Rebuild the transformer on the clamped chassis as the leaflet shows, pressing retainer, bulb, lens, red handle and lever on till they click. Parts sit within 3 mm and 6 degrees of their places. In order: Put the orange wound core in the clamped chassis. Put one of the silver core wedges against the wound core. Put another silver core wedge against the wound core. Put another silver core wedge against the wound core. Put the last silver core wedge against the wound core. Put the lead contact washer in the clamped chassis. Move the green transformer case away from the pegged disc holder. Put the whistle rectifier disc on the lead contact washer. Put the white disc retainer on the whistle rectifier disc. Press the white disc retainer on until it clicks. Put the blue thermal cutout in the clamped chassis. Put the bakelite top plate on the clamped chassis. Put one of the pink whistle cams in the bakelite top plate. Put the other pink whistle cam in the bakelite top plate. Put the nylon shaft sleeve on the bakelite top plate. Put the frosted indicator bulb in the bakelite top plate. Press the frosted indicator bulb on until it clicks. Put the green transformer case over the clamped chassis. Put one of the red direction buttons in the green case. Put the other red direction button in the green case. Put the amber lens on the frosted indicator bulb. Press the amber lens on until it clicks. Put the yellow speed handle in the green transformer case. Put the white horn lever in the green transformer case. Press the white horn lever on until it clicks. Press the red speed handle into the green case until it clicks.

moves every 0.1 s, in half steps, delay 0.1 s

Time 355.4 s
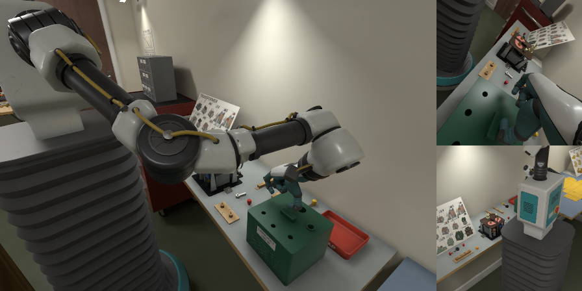C526 R541595354499600500449500586033t516514609i515580610m507543574r490540566l478539559e479536326

R506496481
hold
R496496501
hold
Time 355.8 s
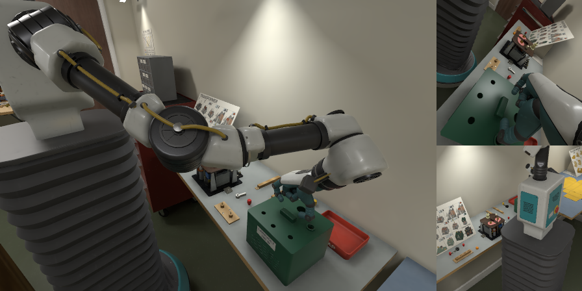C526 R544595348499600500449500586033t516514609i515580610m507543574r490540566l478539559e481534330

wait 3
R495494503
R493494505
hold
hold
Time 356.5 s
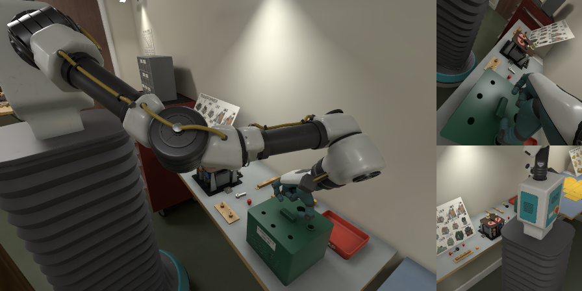C526 R543595349499600499449500586033t516514609i515580610m507543574r490540566l478539559e481535329

hold
R497504500
R497512500502498499500
R496522501
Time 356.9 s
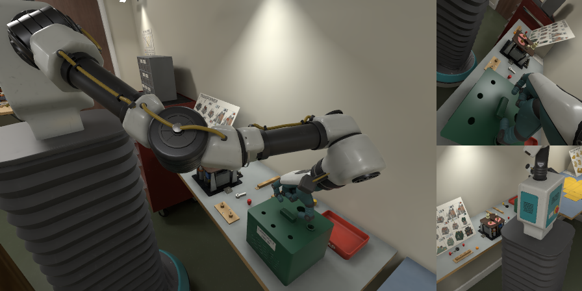C526 R544596348499600499449500586033t516514609i515580610m507543574r490540566l478539559e481535330

R496528501t501505498i501495498
R496524501499500498500
R496516501i501496498
Ri501495499
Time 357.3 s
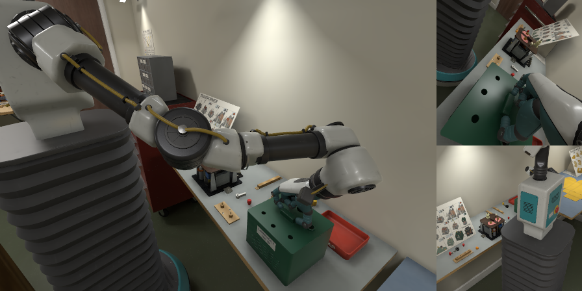C526 R544602348500600500448500585026t516518607i516575608m507543574r490540566l478539559e482536334

Rt500499500i500499500
Rt500505499i501495499m500501499r500500499l501500499
Rt500512497i501490496m500500497r500500497l501500497
Rt501515496i502486495m500500497
R496496501i502487495m500500497r500500497l501500497
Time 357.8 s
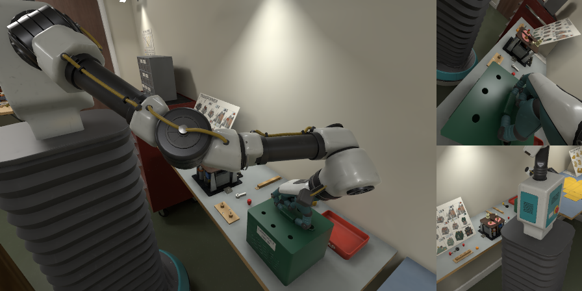C526 R544602348500600500448500585024t516519607i516573607m507543572r490540564l479539558e482536334

Rt501515496i502486495m500500497r500500497
Rm500500497l501501498
Rm500500497r500500497l500500498
hold
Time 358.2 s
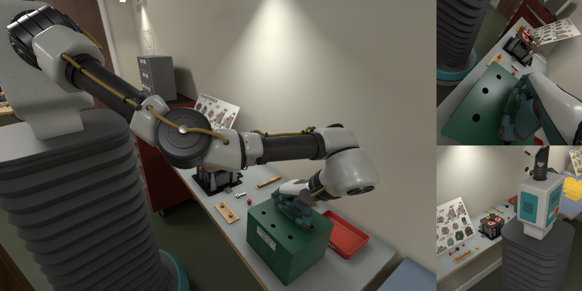C526 R544602348500600500448500585024t516520607i516574607m507543569r490540561l479539555e483536334

R494492502m500500497r500501497l500500498
R496486501
R496478501
R496470501m500501498r500501499l500501499
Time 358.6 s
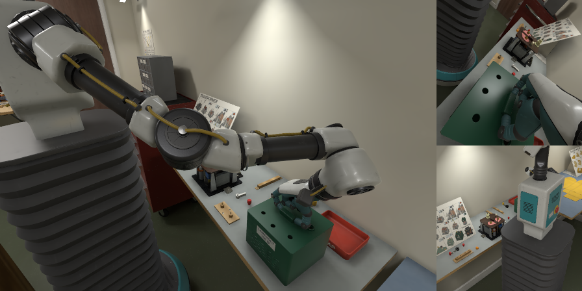C526 R544601348500600500448500585024t516520607i516574608m507543565r490541558l479539553e482536333

R494472502
R494474502
Rm500501499r499501499l500501499
hold
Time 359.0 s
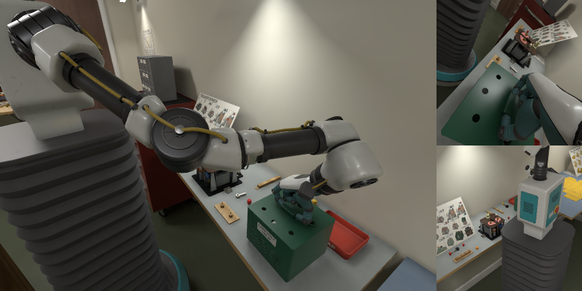C526 R544598348500600500448500585024t516520607i516574608m507544563r490541557l478540552e481535331

hold
hold
hold
R493484510500504500500
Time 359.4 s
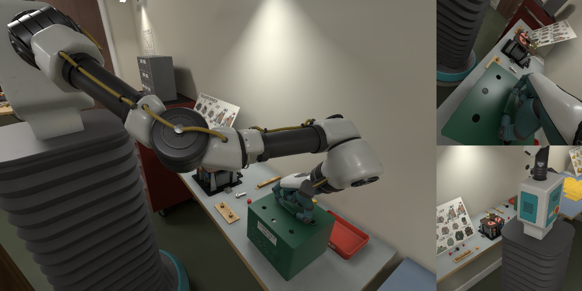C526 R544597348500600500448500585025t516520607i516574608m507545563r490542556l478541551e481535331

R489474523500508500500
R483460539500512500500
R478448555500518500500
R474438567500522500500
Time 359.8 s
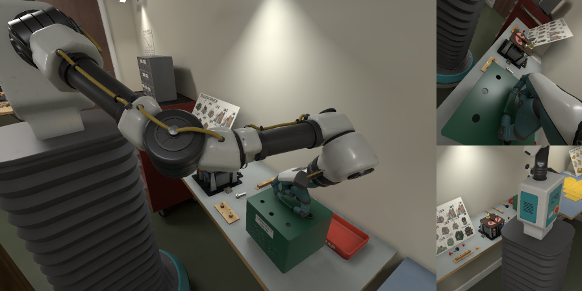C526 R543594352500600499452500588025t516520607i516574608m507545562r490542556l478541551e479535326

R472436571500522500500
R473434573503522500500
R476434573503524500500
R478434572501524502500
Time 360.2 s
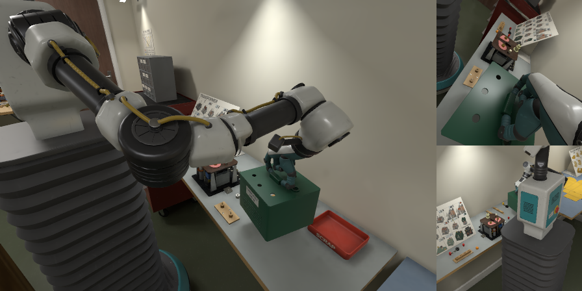C526 R537581368500600499468500595025t516520607i516574608m507545562r490542556l478541551e475528314

R478436572500524500500
R476436573500524500500
R475438572500524500500
R477438571501522502500
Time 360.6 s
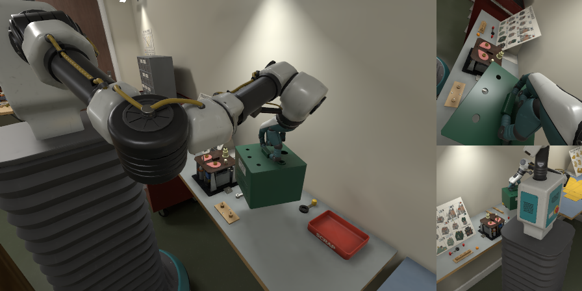C526 R533569382499600499484501599025t516520607i516574608m507545562r490542556l478541551e476526313

R477442565501520502500
R484454550502516499500
R488468535502510499500
R494482516500506500500
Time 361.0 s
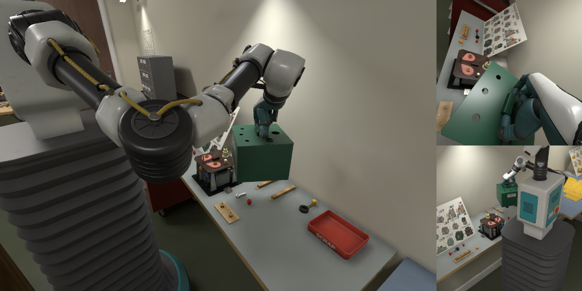C526 R530560393499600500496500600025t516520607i516574608m507545562r490542556l478541551e477529317

hold
R498494501500500500500
hold
hold
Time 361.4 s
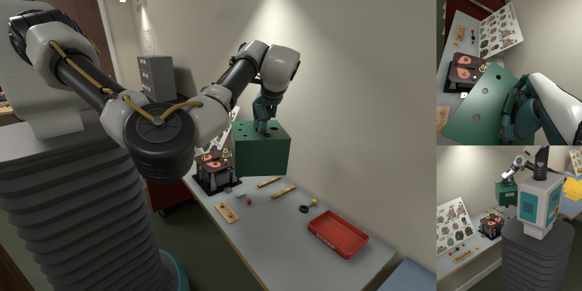C526 R529558395499600500498500600025t516520607i516574608m507545562r490542556l478541551e477530318

B499499503
B494497513
B488494528
R495494496 B482491543
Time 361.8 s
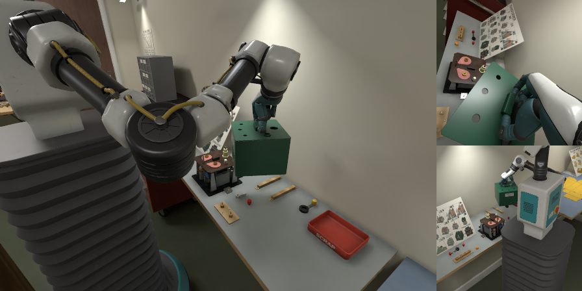C526 R529559398499600500496500600025t516520607i516574608m507545562r490542556l478541551e479530319

B477488555
B473485565
B471483572
B469482576
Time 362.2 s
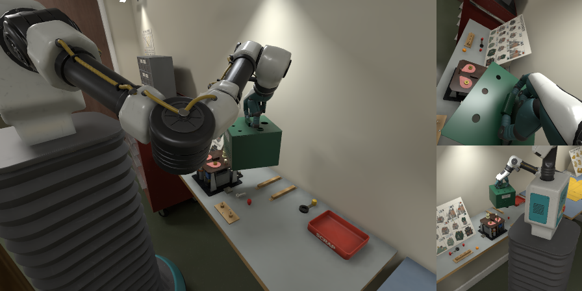C526 R522558410499600500479500598025t516520607i516574608m507545562r490542556l478541551e487530326

B469483576
B470483573
B473485566
B477487556
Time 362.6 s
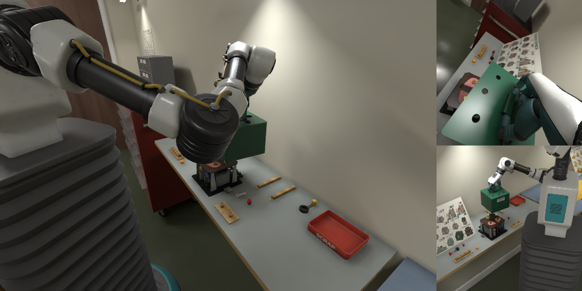C526 R513558424499600499461500592025t516520607i516574608m507545562r490542556l478541551e493530333

B481490546
B487493532
B494497516
hold
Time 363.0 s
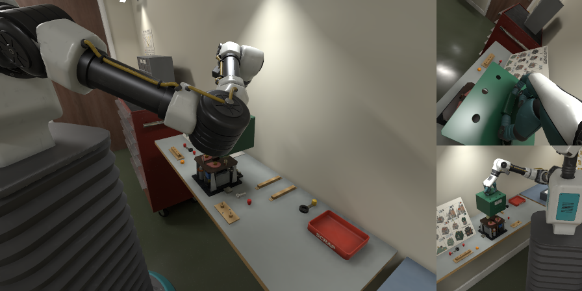C526 R505558432499600499449500586025t516520607i516574608m507545562r490542556l478541551e498530340

hold
hold
hold
hold
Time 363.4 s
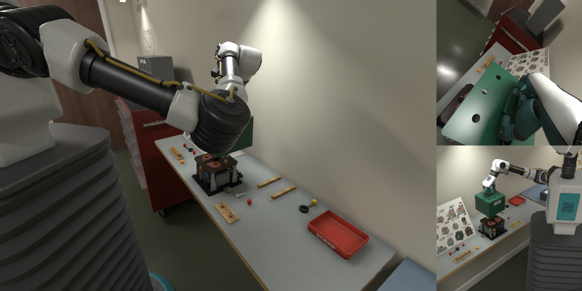C526 R504558433499600499448500586025t516520607i516574608m507545562r490542556l478541551e498530340

Rt502515495r500501499
hold
hold
R486498500
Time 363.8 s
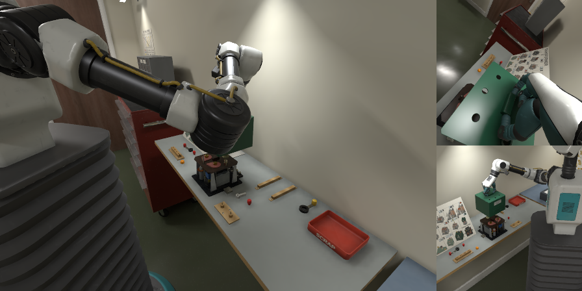C526 R504558433499600499448500586025t517520607i516574608m507545562r490543556l478541551e498530340

R473504500
R457514498
R449522497
R456532497
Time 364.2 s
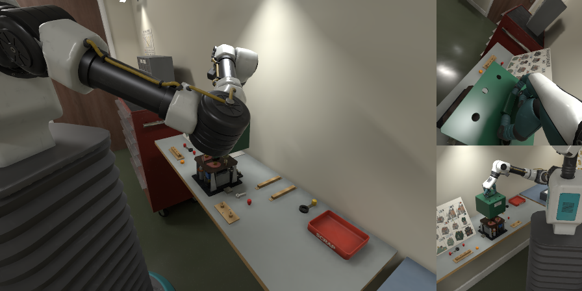C526 R500560433499600499448500586025t517520607i516574608m507545562r490543556l478541551e497531339

R470538499
R484542499
R493542500
R498532501
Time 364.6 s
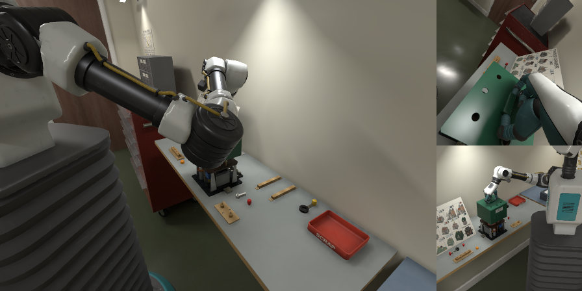C526 R494569432499600499448500586025t517520607i516574608m507545562r490543556l478541551e494537337

R497520502
R497506500
hold
R497494500
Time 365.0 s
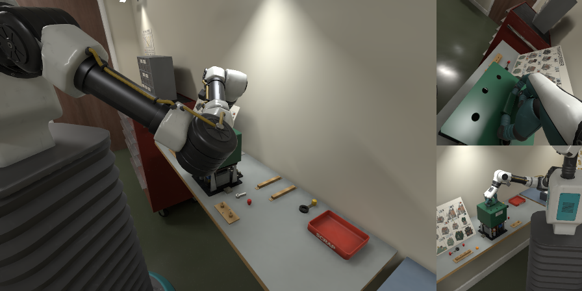C526 R494574432499600499448500586025t517520607i516574608m507545562r490543556l478541551e491541337

hold
hold
hold
hold
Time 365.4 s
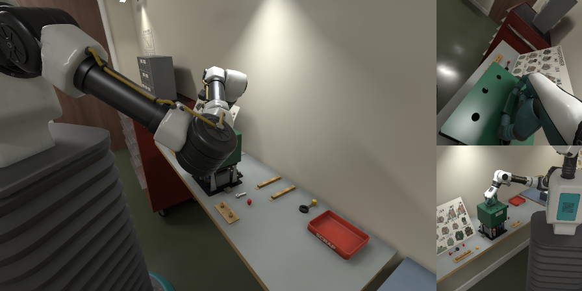C526 R494574432499600499448500586025t517520607i516574608m507545562r490543556l478541551e491541337

R498494501
hold
hold
hold
R498498501500498500500
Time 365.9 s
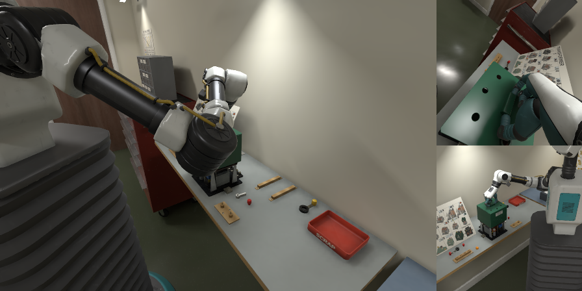C526 R494574432499600499448500586025t517520607i516574608m507545562r490543556l478541551e491541338

R498502501498496501500
R498506501
R497506502
R498506501
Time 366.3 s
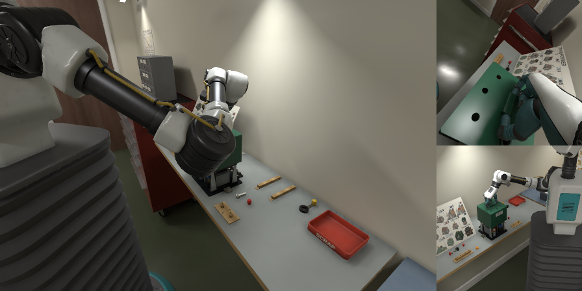C526 R494576433498600499447500585025t517520607i516574608m507545562r490543556l478541551e490543339

R497506500
R497506500
R497504500
R497500500
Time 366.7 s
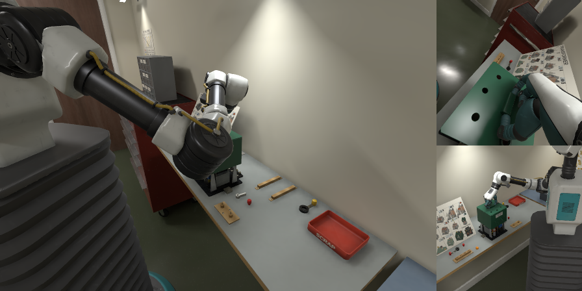C526 R494578433498600499447500585025t517520607i516574608m507545562r490543556l478541551e489544339

hold
hold
R496502501
R497512500
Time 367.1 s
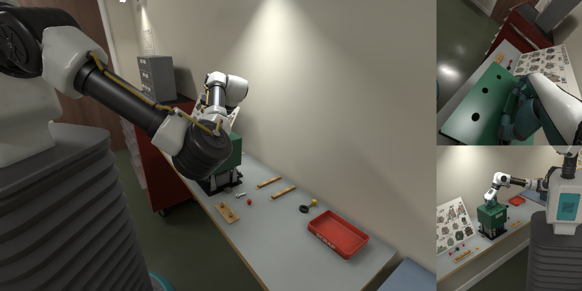C526 R494579433498600499447500585025t517520607i516574608m507545562r490543556l478541551e489545339

R497526500
R498538501
R497546502
R497548500
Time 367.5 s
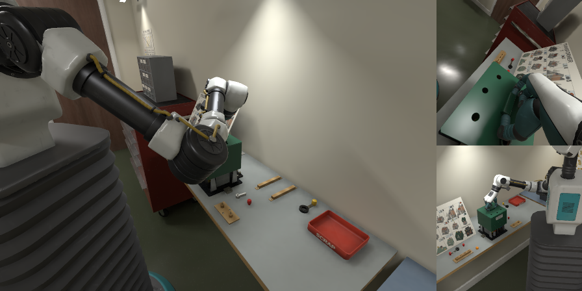C526 R494586433498600499447500585025t517520607i516574608m507545562r490543556l478541551e485550340

R497546500
R497544500
R496532501
R497520500
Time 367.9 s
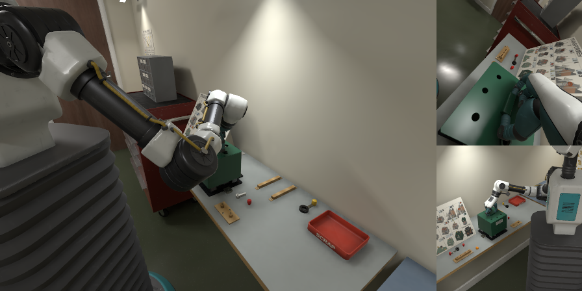C526 R494596433498600498447500585025t517520607i516574608m507545562r490543556l478541551e480555341

hold
R499498498
Rt500514495
hold
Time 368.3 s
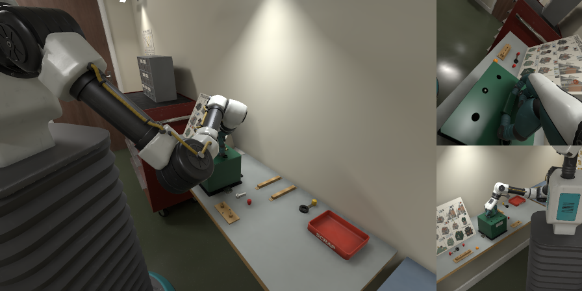C526 R494598433498600499447500585025t517520607i516574608m507545562r490543556l478541551e479555341

hold
R496498501
R497502502
R498506501
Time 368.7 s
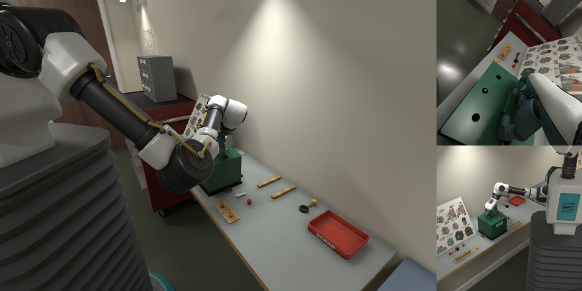C526 R494599433498600499447500585025t517520607i516574608m507545562r490543556l478541551e479555341

R498506501
R497506500
R497506500
hold
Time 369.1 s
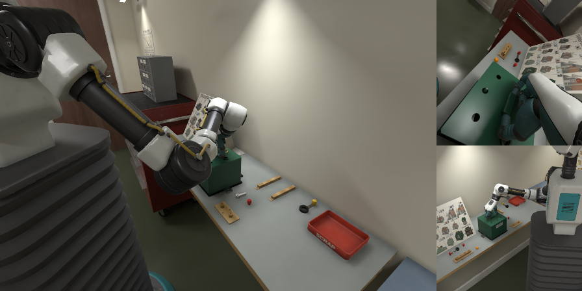C526 R494601433498600499447500585025t517520607i516574608m507545562r490543556l478541551e478557342

R497494500
hold
hold
hold
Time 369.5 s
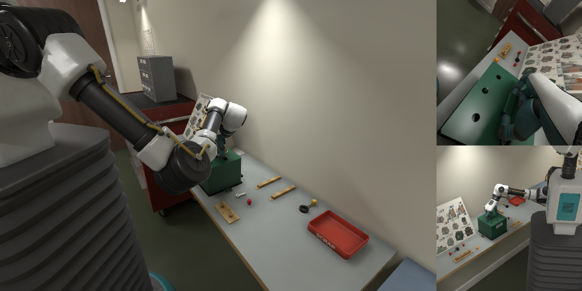C526 R494601433498600499447500585025t517520607i516574608m507545562r490543556l478541551e478557342

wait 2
R497492500t500512496i502488496
Rt500505499i501495499
Rt500499500i500501500
R498494501t499497500i500503500
R498488501t499496500i499505500
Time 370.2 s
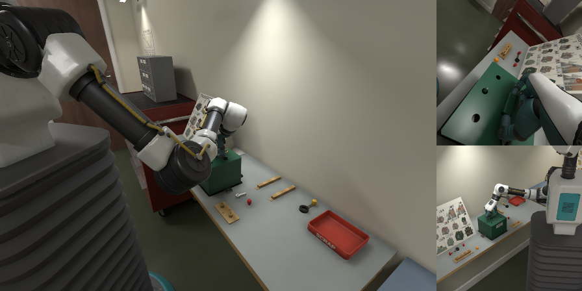C526 R494601433498600499447500585027t516519607i516575608m507545562r490543556l478541551e478557342

R495482503t499494502i499505502m500499505r500499502l501498502
R489474515500502500500t499496502m500499506r500498506l501498505
R480470534500504500500t500499501i500501501m500500506r500499505l500499504
R466470563500508500500m500500506l500500503
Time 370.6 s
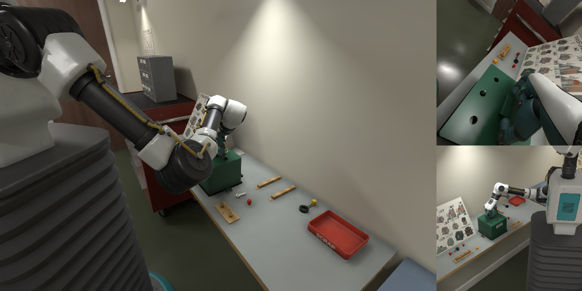C526 R493597435498600499448500585035t515513609i515580610m507544568r490541560l479539554e478557345

R454474587500510500500i501494498m500499506r500499505l500500505
R437474611503512500500t498506499i501488498r500499505
R427478628504514499500t497514498i501489498
R493498510499500498500t497522499i500497499 B500500500
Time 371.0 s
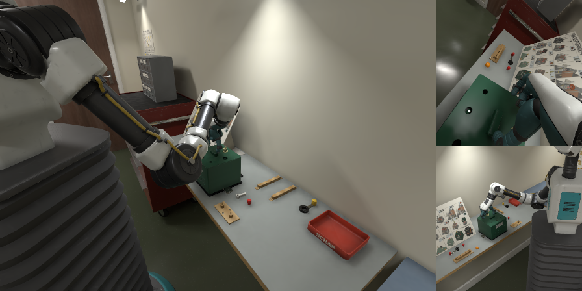C526 R490595443499600496453503588055t518488615i516574608m507543574r490540565l478539559e469563357

R497496500499498498500t499537490i499509500l501500500 B500500500
Rt499540486
Rt498538486
Rt497531485
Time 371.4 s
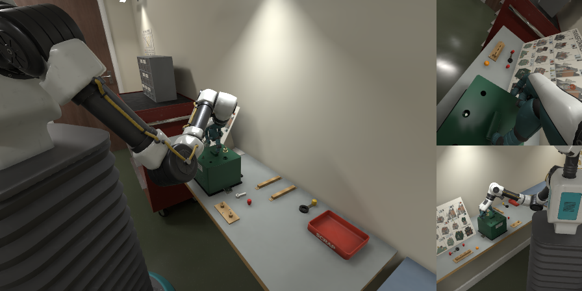C526 R491596442503600493454508589053t517492616i516578608m507543574r490540566l479539560e468563358

R482496527
R481496528t496529486
R481494528
Rt495528487
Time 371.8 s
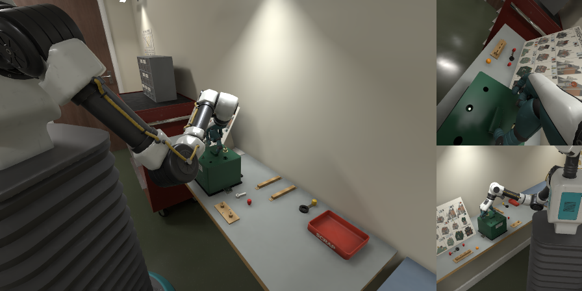C526 R492596441502600492454508589049t518497614i516579608m507543574r490540566l479539560e469563357

R481492528
R482492527
R484492526t495528487
R482494527
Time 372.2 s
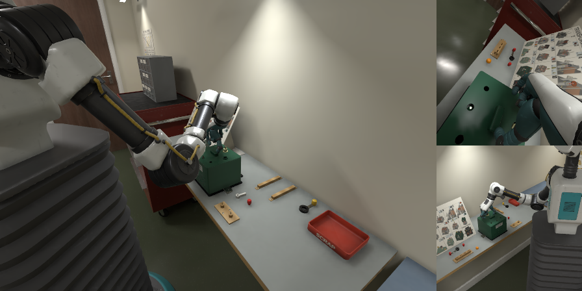C526 R492596440502600492454508589048t517498614i516579608m507543574r490540566l479539560e469563356

R481494526t495527486
R482494527t494526486
R484494526
R485494523508498504500
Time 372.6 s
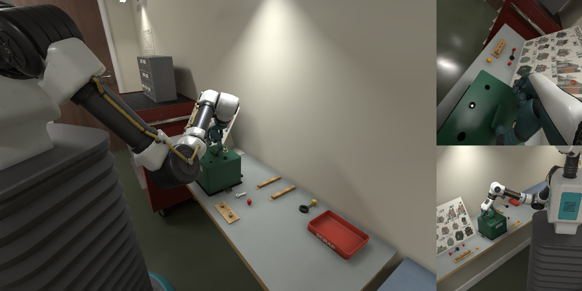C526 R492596439502600492455508589044t517502614i516579608m507543574r490540566l479539560e470563355

R485494520511498505500
R487494516512496506500t495523486
R490494514513496508500t494522487
R491494511515496507500
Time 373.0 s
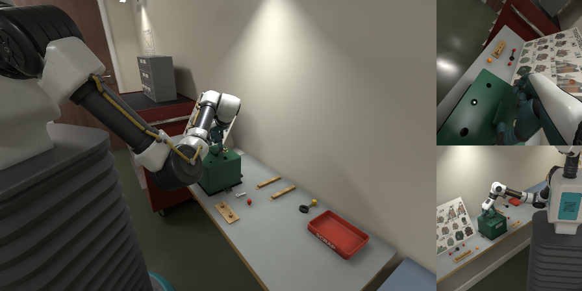C526 R493596437501600495453505588037t517509613i516579608m507543574r490540566l479539560e474561350

R491490511513496505500
R489478515
R488464518507498503500t495515489
R487456519
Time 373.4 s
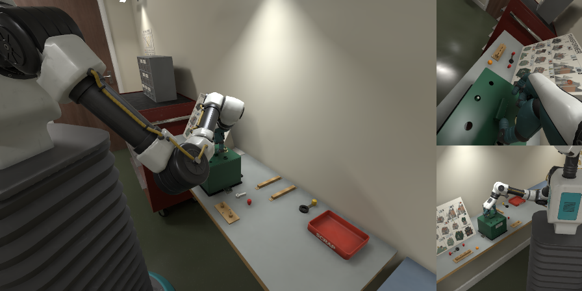C526 R493594438498600502451497587024t513522606i516579608m507543574r490540566l479539560e477558346

R497470502t502494503
R501480494t504489506
Rt504489505
hold
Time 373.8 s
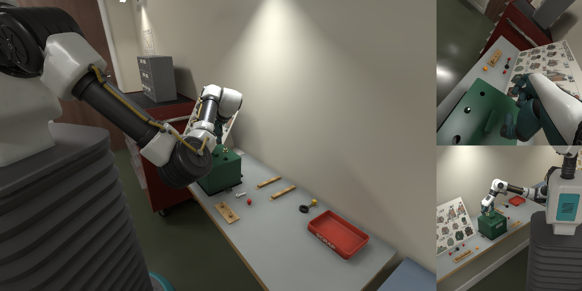C526 R491589439498600502451497587025t514521605i516579608m507543574r490540566l479539560e479556345

hold
hold
hold
hold
